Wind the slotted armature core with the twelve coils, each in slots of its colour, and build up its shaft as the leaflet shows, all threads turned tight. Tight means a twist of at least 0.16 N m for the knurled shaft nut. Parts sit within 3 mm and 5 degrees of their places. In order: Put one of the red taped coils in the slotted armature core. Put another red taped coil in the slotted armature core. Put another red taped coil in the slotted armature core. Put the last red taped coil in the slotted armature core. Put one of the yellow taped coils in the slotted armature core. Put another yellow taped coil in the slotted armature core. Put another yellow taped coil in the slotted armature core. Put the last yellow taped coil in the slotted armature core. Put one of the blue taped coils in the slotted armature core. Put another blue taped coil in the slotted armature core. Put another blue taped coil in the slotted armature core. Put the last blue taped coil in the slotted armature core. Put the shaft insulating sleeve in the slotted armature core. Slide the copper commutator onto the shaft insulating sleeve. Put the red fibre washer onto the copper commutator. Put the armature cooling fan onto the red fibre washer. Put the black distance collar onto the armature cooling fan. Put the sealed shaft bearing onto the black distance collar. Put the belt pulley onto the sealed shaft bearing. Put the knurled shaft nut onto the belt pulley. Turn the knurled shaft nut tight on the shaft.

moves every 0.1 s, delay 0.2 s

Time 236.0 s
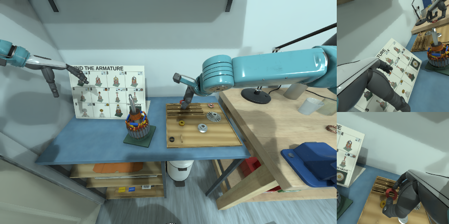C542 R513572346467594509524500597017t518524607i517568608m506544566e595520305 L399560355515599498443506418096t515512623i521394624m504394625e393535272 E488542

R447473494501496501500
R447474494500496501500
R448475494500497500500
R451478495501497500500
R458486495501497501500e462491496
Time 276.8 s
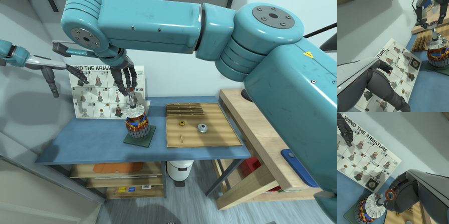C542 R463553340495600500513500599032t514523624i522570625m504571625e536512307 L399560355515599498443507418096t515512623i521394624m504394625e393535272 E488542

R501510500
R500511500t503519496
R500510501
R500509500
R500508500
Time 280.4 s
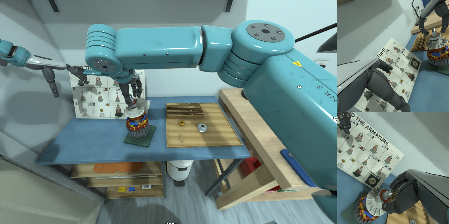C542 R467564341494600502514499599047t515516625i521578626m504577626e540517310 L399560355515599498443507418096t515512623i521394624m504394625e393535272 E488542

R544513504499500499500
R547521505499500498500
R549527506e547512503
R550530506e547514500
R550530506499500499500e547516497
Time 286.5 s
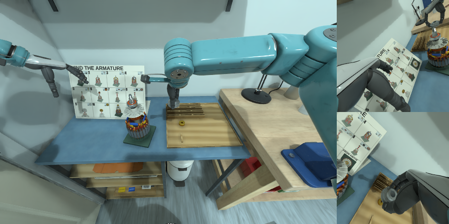C542 R502569345499600500513500599042t515518624i521575625m504575625e573518312 L399560355515599498444506418096t515512623i521394624m504394625e393535272 E488542

R448465495e449485490
R450467493e448486486
R457478495
R465489497
R477502498
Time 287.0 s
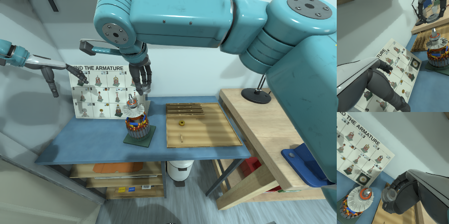C542 R475550341499600499513501599042t515518624i521575625m504575625e545509308 L399560354515599498444506418096t515512623i521394624m504394625e393535272 E488542

R487510499
R495512500
R499510500
R500506500
R500503500500500501500
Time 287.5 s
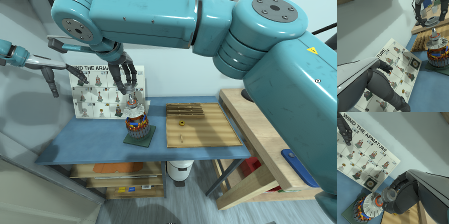C542 R463551340499600500513501599042t515518624i521575625m504575625e533510305 L399560354515599498444506418096t515512623i521394624m504394625e393535272 E488542

R500501500
hold
hold
R501501500
R501503500
R501506500500500501500
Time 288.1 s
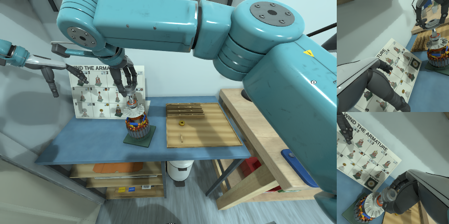C542 R463553340498600500513501599042t515518624i521575625m504575625e534511306 L399560354515599498443507418096t515512623i521394624m504394625e393535272 E488542

R501509500
R501511500
R501511500
R501510500
R500509500
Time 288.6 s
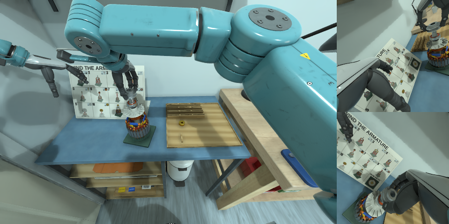C542 R464557340497600500513501599042t515518624i521575625m504575625e535513307 L399560354515599498444507418096t515512623i521394624m504394625e393535272 E488542

R500509500
R500508500
R500507500
R500506500
R500505500
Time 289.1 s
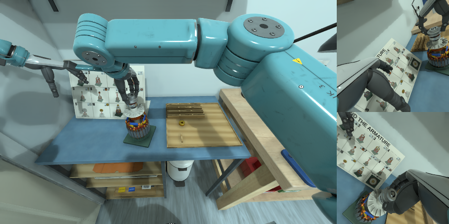C542 R464561340497600500513501599042t515518624i521575625m504575625e535515308 L399560354515599498444507418096t515512623i521394624m504394625e393535272 E488542

R500504500
hold
hold
hold
Rt500510499i500493499m500497500
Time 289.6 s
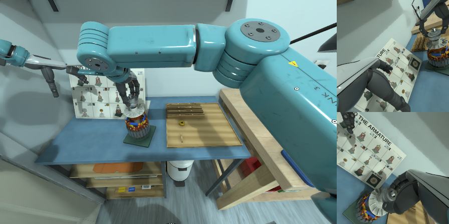C542 R464564340497600500513501599042t515518624i521575625m504575625e535517308 L399560354515599498444507418096t515512623i521394624m504394625e393535272 E488542

Rt500499500i500499500m500499500
Ri500501500m500501500
Rt500499500i500502500m500502500
Rt500499500i500503500m500503500
Rt500498500i500503500m500503500
Rt500496500i500504500m500504500
Rt500497500
hold
Rm500501500
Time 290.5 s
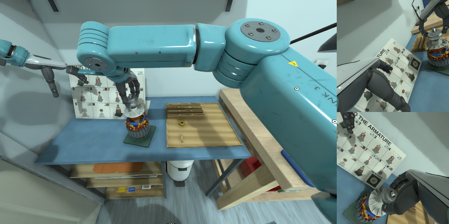C542 R464564340497600500513501599050t515514624i521580626m504579625e535517308 L399560354515599498444507418096t515512623i521394624m504394625e393535272 E488542

hold
R500499500
R502496500
R504493500
R509491500501499500500
R517490501
R525493503500496500500
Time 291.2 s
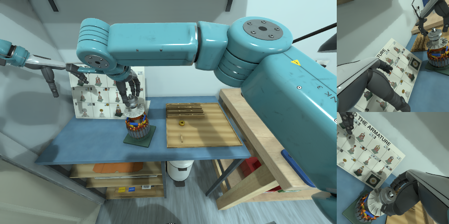C542 R465562340497600500513501599054t515512624i521581626m504581625e536516308 L399560354515599498444507418096t515512623i521394624m504394625e393535272 E488542

R531500504499492500500
R534510507499486499500t500505500i500495500m500495500
R536520509500480499500
R536529511500475499500t500505500i500495500m500495500
R535535512500472500500t500501500i500499500m500499500e558524502
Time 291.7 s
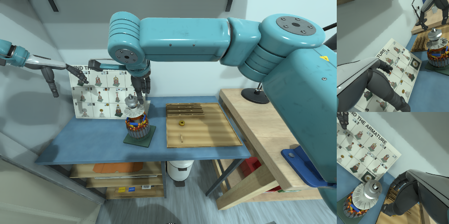C542 R478561342497600500501500600053t515513624i521581626m504580625e553516312 L399560354515599498443507418096t515512623i521394624m504394625e393535272 E488542

R535538513500470499500t500506499i500496499m500498499
R535539513500470499500t500501500i500498500m500499500
R535539513500470499500t500504500i500496500m500498500
R535539513500469500500t501509499i500493499m500496500
R534538513500470500500t500500501i500501500m501500500
